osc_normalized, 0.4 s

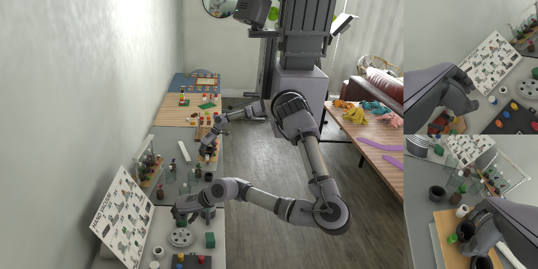R 337 -487 91, 1 -1 -100, 81 58 0, 57, tips 15 9 124, 24 82 125, 5 81 125, -12 42 57, -28 39 51. L 399 350 323, 16 -5 -99, -95 25 -17, 23, tips 15 -28 124, 22 -66 125, 5 -66 125, -11 -40 66, -27 -38 60. Base. Camera 310 1169 1092, 4 -89 -46, -100 -5 1

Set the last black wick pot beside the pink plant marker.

[-0.006, 0.074, 0.276, -0.001, -0.001, 0.170, -0.30, 0.000, -0.007, 0.000, 0.001, 0.020, 0.000, 0.000, 0.022, 0.000, 0.002, -0.012, 0.045, 0.002, -0.013, 0.042, 0.000, 0.000, 0.000, 0.000, 0.000, 0.000, 0.51, 0.000, 0.000, 0.000, 0.000, 0.000, 0.000, 0.000, 0.000, 0.000, 0.000, 0.000, 0.000, 0.000, 0.000, 0.000, 0.000, 0.000, 0.000]
